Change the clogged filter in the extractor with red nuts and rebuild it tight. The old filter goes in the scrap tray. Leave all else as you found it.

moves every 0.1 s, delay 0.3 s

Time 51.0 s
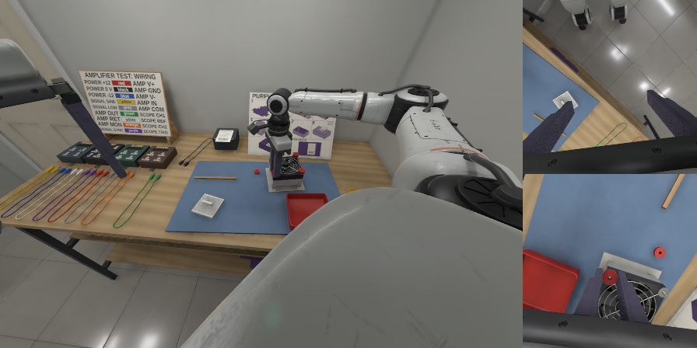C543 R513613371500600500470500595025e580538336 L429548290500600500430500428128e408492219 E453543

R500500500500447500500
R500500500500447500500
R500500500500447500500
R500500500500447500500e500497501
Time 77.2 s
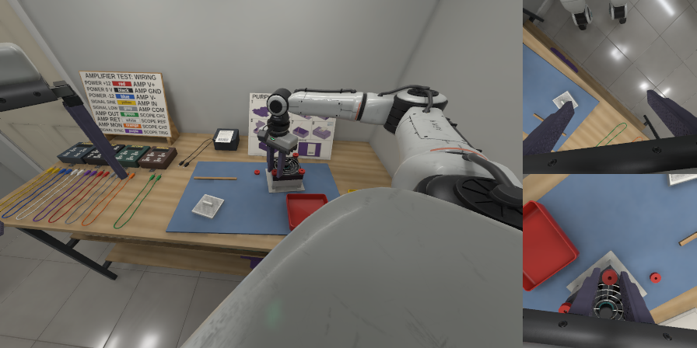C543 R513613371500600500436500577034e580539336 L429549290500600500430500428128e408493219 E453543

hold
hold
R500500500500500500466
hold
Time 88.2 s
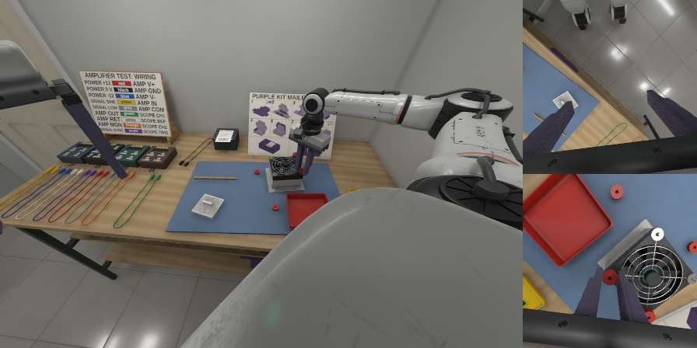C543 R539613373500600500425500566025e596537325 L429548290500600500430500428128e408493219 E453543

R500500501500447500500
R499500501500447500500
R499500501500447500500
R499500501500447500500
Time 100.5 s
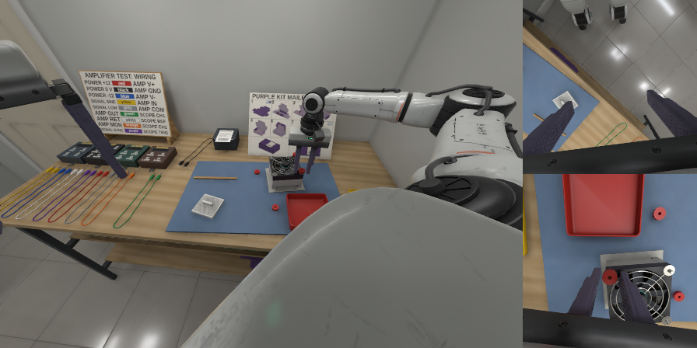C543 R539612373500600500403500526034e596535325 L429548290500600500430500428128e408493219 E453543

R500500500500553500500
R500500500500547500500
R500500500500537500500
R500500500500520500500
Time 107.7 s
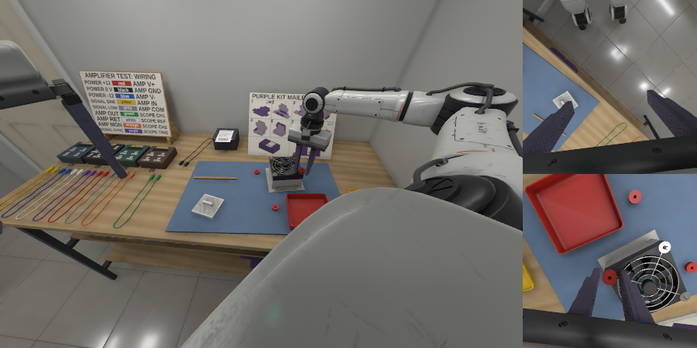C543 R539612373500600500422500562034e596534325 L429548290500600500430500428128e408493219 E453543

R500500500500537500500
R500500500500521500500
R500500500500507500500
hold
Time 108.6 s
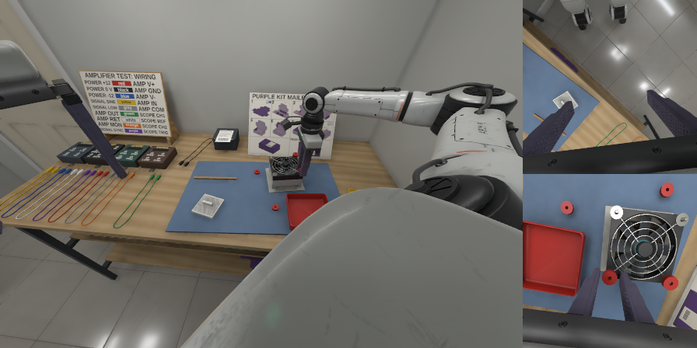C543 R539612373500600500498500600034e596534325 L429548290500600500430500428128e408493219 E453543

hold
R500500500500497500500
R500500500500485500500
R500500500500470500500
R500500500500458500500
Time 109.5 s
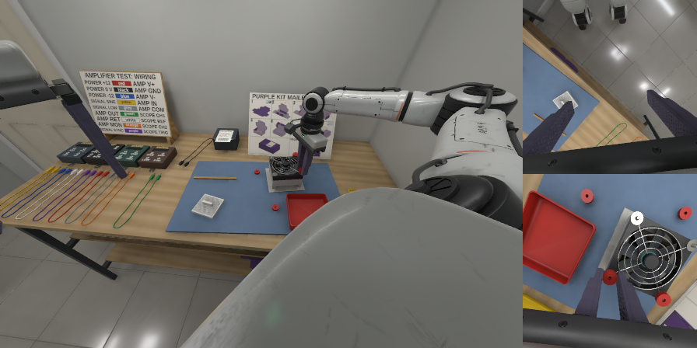C543 R539612373500600500458500591025e596534325 L429548290500600500430500428128e408493219 E453543

R500500501500445500500
R500500501500445500500
R500500501500445500500
R500500501500445500500
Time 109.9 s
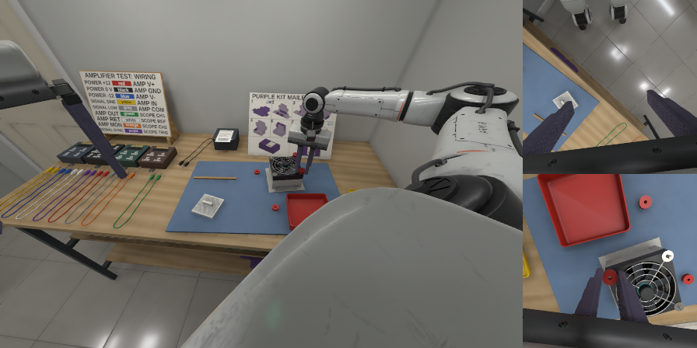C543 R539612373500600500402500520025e596534325 L429548290500600500430500428128e408493219 E453543

R499500500500446500500
R499500500500446500500
R499500500500445500500
R499500500500445500500
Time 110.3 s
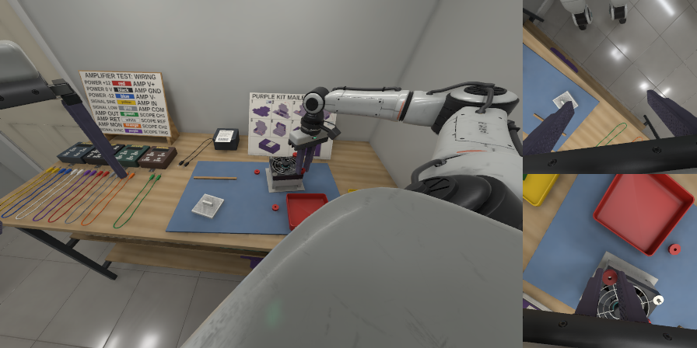C543 R540612373500600500414500449025e596534325 L429548290500600500430500428128e408493219 E453543

R499500500499445500500
R499500500500445500500
R499500500500445500500
R499500500499445500500
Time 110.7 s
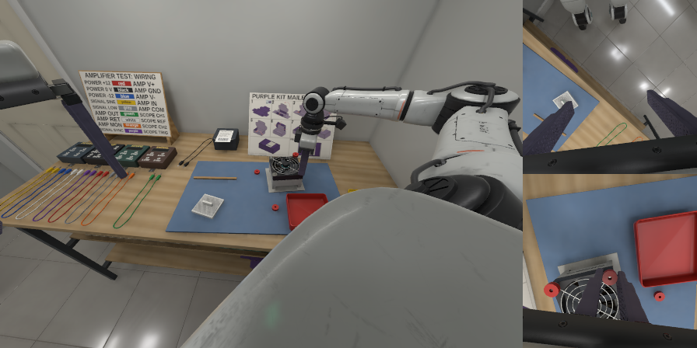C543 R539612373500600500479500402025e596534325 L429548290500600500430500428128e407493219 E453543

R499500500500445501500
R499500500500445501500
R499500500500445500500
R499500500500445500500
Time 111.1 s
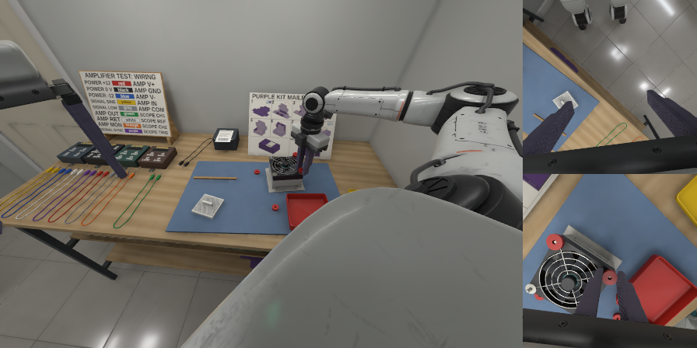C543 R540612373500600500558500419025e596534325 L429548290500600500430500428128e407493219 E453543

R499500500500447500500
R500500500500454500500
R500500500500463500510
R500500500500478500500
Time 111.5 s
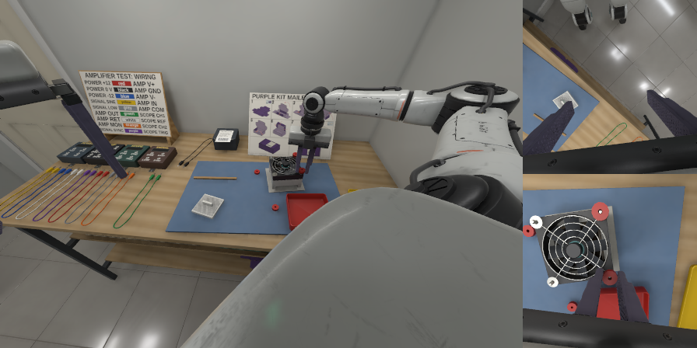C543 R539612373500600500599500489025e596534325 L429548290500600500430500428128e407493219 E453543

hold
hold
hold
hold
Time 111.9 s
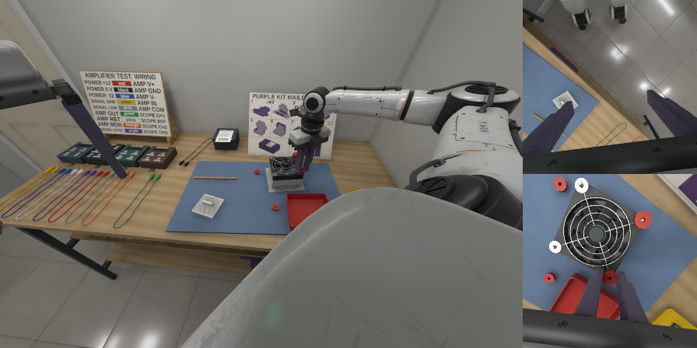C543 R539612373500600500591500542026e596534325 L429548290500600500430500428128e408493219 E453543

hold
R500500500500515500500
R500500500500531500500
R500500500500543500500
R500500500500551500500
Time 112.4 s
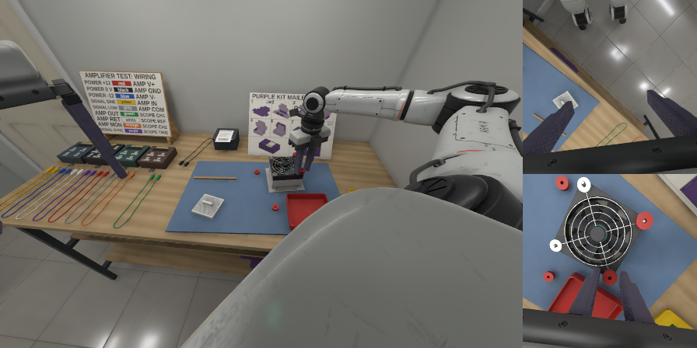C543 R539612373500600500592500540035e596534325 L429548290500600500430500428128e408493219 E453543

R500500500500554500500
R500500500500555500500
R500500500500555500500
R500500500500555500500
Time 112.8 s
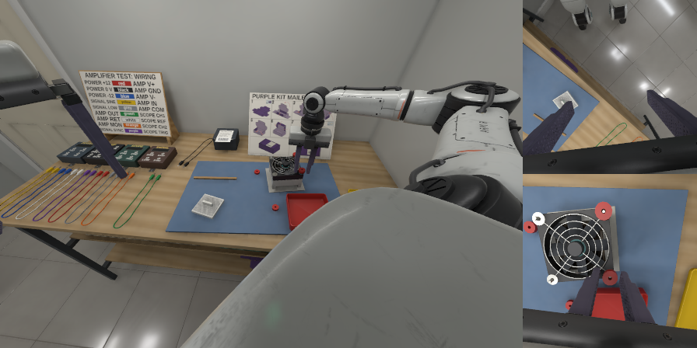C543 R539612373500600500596500473035e596534325 L429548290500600500430500428128e408493219 E453543

R500500500500554500500
R500500500499554500500
R500500500499555500500
R500500500500555500500
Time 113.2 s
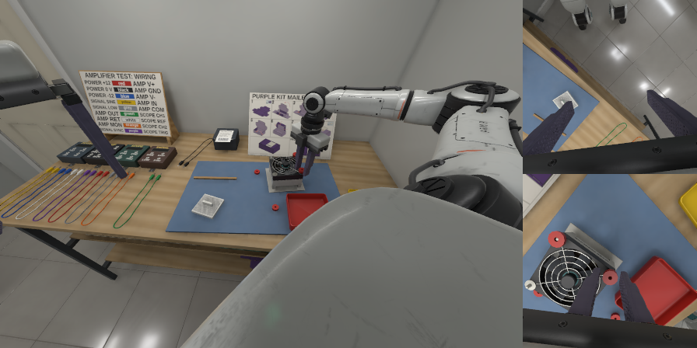C543 R539612373500600500544500410035e596534325 L429548290500600500430500428128e408493219 E453543

R500500500500555500500
R500500500500555500500
R500500500500555500500
R500500499500554500500
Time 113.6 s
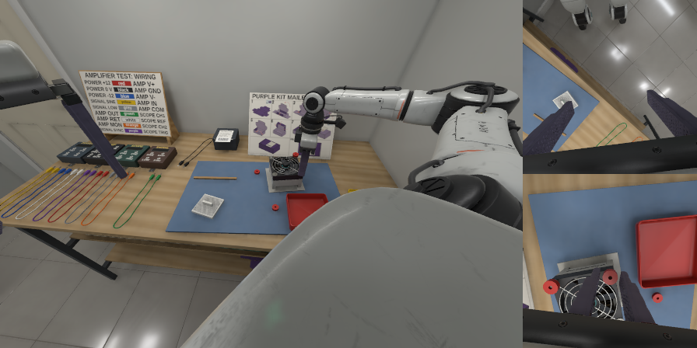C543 R539612373500600500464500407035e596534325 L429548290500600500430500428128e408493219 E453543

R500500500500554500500
R500500500500555500500
R500500500499555500500
R500500500500555500500
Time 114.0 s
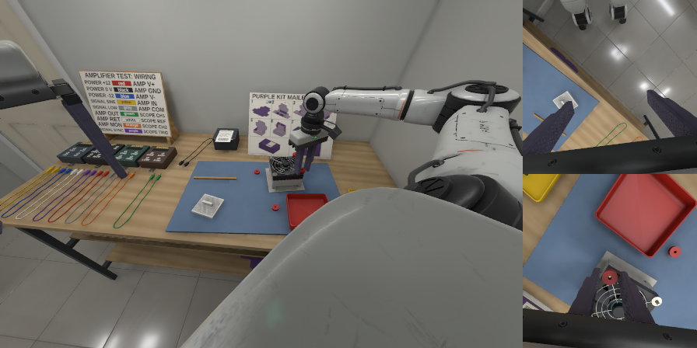C543 R539612373500600500407500464035e596533325 L429548290500600500430500428128e408493219 E453543

R500500500500555500500
R500500500500555500500
R500500500500555500500
R500500500500553500500
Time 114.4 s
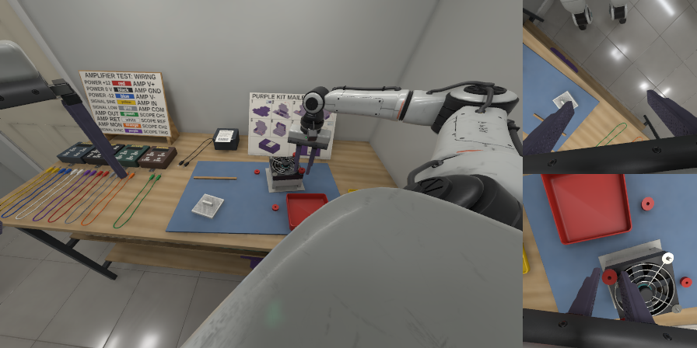C543 R539612373500600500416500554035e596534325 L429548290500600500430500428128e408493219 E453543

R500500500500546500500
R500500500500537500500
R500500500500521500500
hold
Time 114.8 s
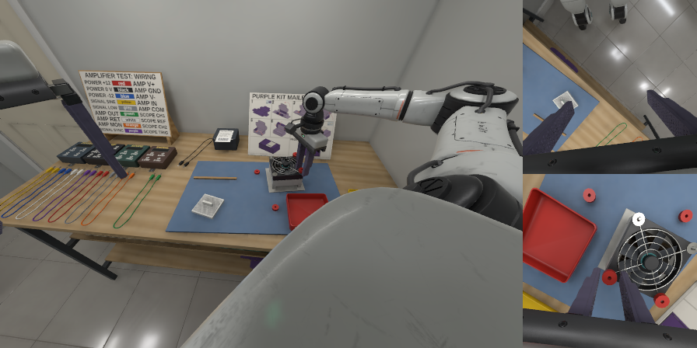C543 R539612373500600500471500596035e596534325 L429548290500600500430500428128e408493219 E453543

hold
R500500500500500500466
hold
hold
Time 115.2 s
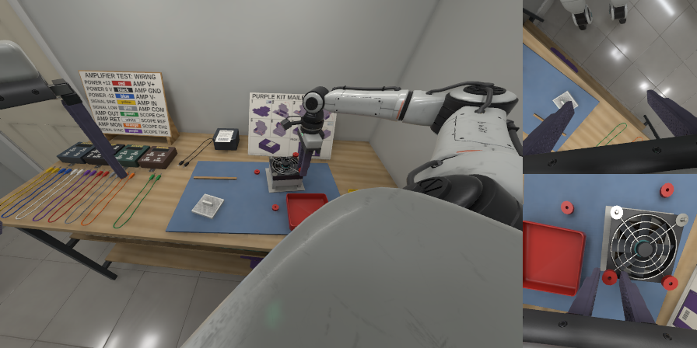C543 R539612373500600500497500600035e596534325 L429548290500600500430500428128e408493219 E453543

hold
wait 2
R500500500500498500500
R500500500500485500500
R500500500500470500500
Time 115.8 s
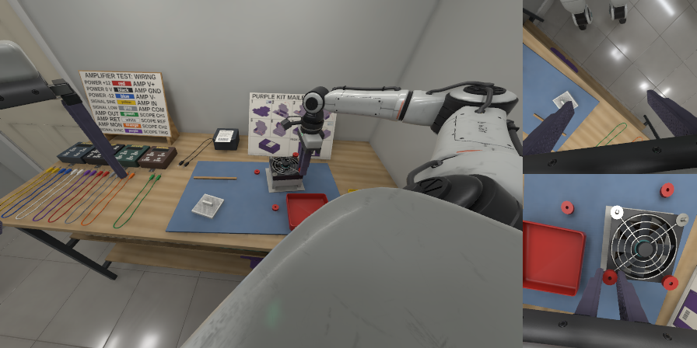C543 R539612373500600500497500600024e596534325 L429548290500600500430500428128e408493219 E453543

R500500500500458500500
R500500500500449501500
R500500500500446501500
R500500500500446500500
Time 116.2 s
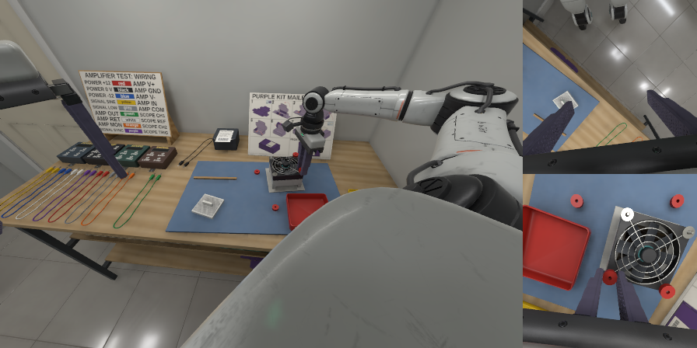C543 R539612373500600500474500597024e596534325 L429548290500600500430500428128e408493219 E453543

R500500500500445500500
R500500500500445500500
R500500500500445500500
R500500500500445501500
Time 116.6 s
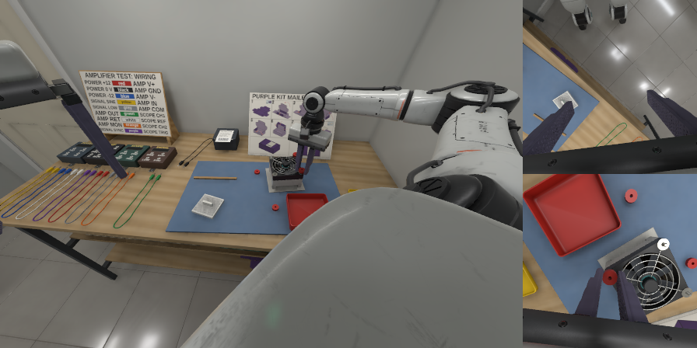C543 R540612373500600500413500550024e596534325 L429548290500600500430500428128e408493219 E453543

R500500500500445501500
R499500500500445500500
R499500500500445500500
R499500500500445501500
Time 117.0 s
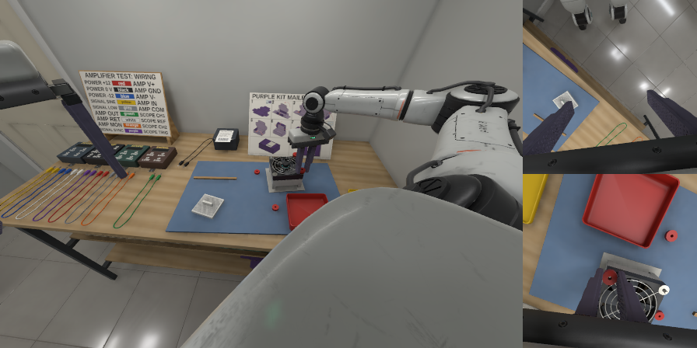C543 R540612373500600500405500469024e596533325 L429548290500600500430500428128e408493219 E453543

R499500500500445500500
R499500500500446500500
R499500500500446500500
R499500500500445500500
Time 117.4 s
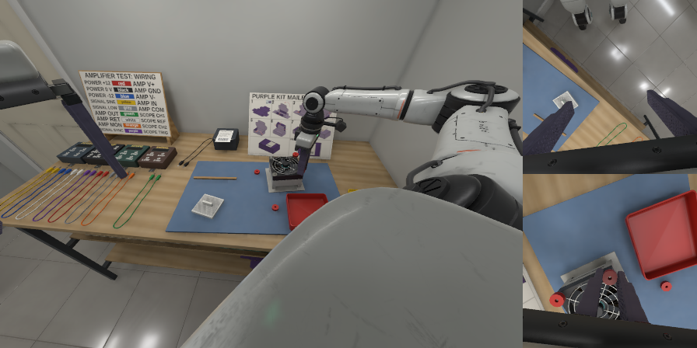C543 R539612373500600500460500409024e596533325 L429548290500600500430500428128e407493219 E453543

R499500500500445501500
R499500500500445501500
R499499500500445500500
R499499500500445500500
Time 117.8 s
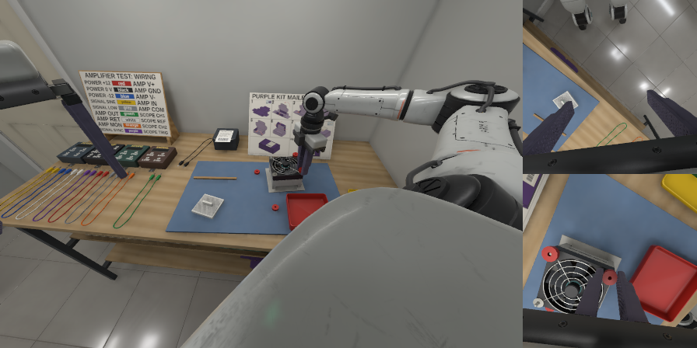C543 R539612373500600500540500408024e596533325 L429548290500600500430500428128e407493219 E453543

R499499500500445500500
R500498500500447500500
R500498500500454500500
R500499500500463500500
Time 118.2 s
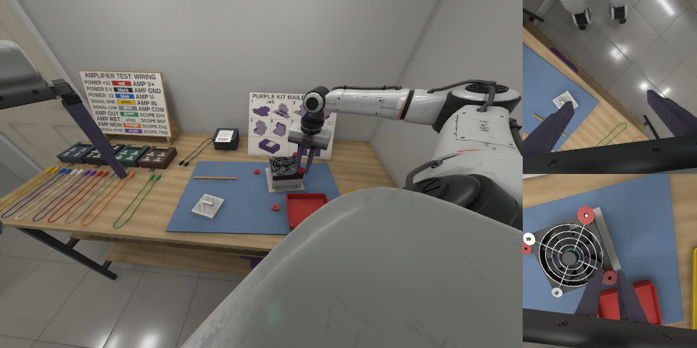C543 R539612373500600500595500469024e596533325 L429548290500600500430500428128e407493219 E453543

R500499500500479500500
R500500500500493500500
hold
hold
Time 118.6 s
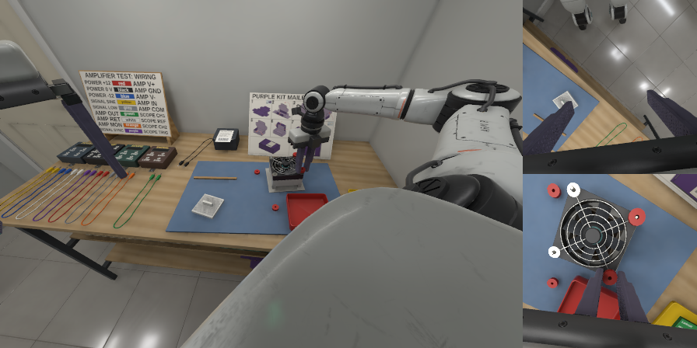C543 R539611373500600500593500537024e596533325 L429548290500600500430500428128e408493219 E453543

hold
R500493500500521500500
R501487500500542500500
R503483501500548500500
R505483503500548500500
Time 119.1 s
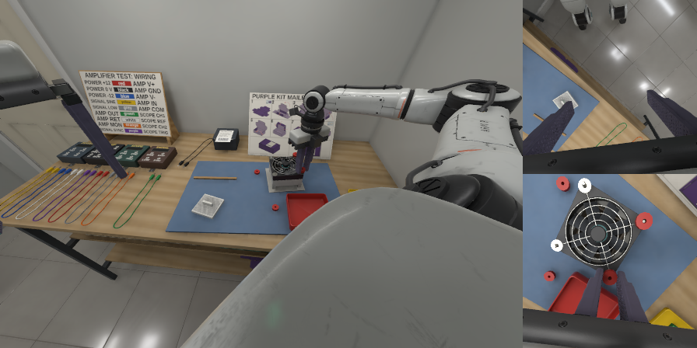C543 R539611373500600500592500539024e596533325 L429548290500600500430500428128e408493219 E453543

R511487507499549500500e503496497
R518492511499549500500e504496496
R522497514500549500500
R522501514500549499500
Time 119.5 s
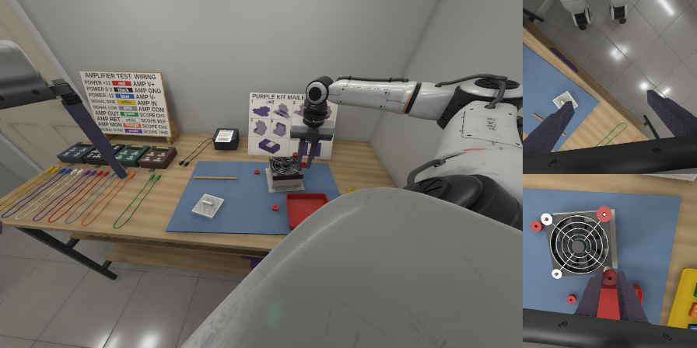C543 R540605374500600500597500476024e597531324 L429548290500600500430500428128e408493219 E453543

R520508512500549499500
R518515510500549499500
R512521507501548500500
R507526504501548500500
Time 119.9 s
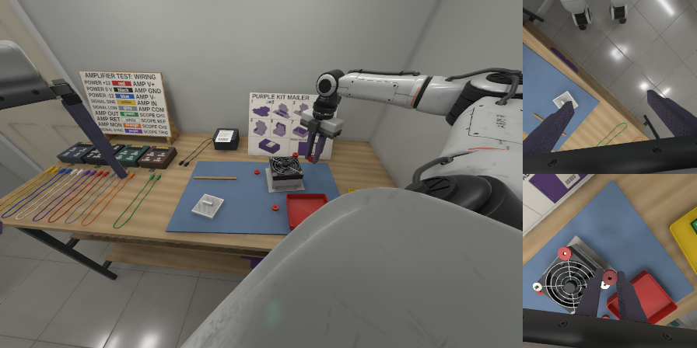C543 R549603379500600500555500416024e598529322 L429548290500600500430500428128e407493219 E453543

R503535502500549500500
R500543501500546500500
R499541500500528500500
R500533500500510500500
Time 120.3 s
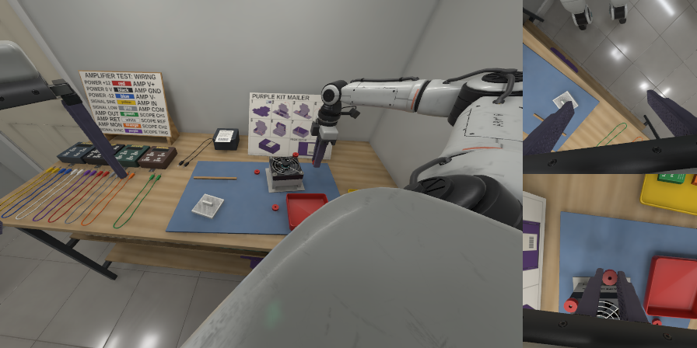C543 R555612382500600500484500401024e598528322 L429548290500600500430500428128e407493219 E453543

R500525500
R500518500501500500514
R500509500
hold
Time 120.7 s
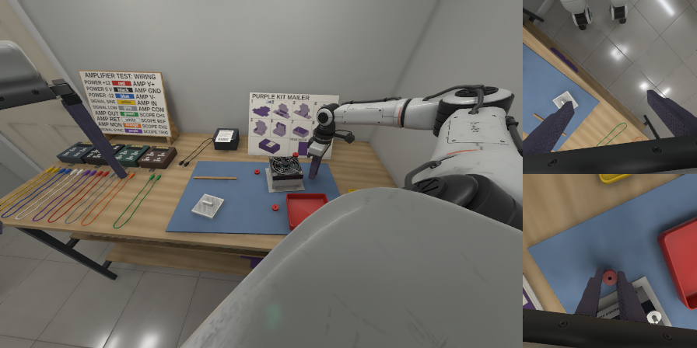C543 R555629382500600499443499418024e596535325 L429548290500600500430500428128e408493219 E453543

hold
hold
hold
R500491500
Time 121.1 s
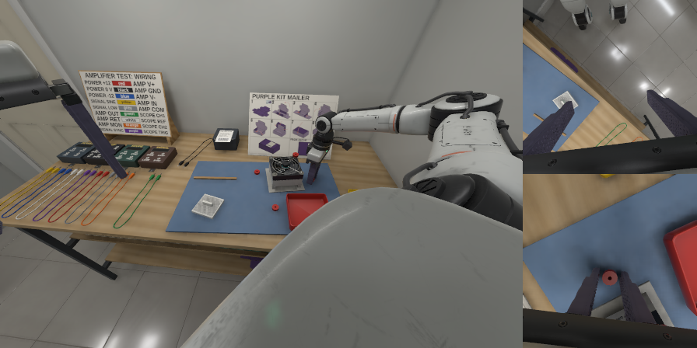C543 R555634382500600500443500418038e595537326 L429548290500600500430500428128e408493219 E453543

R500482500500503500506
R500474500500520500500
R500468500499538500500
R500463500499546500500
R500462500500548500500
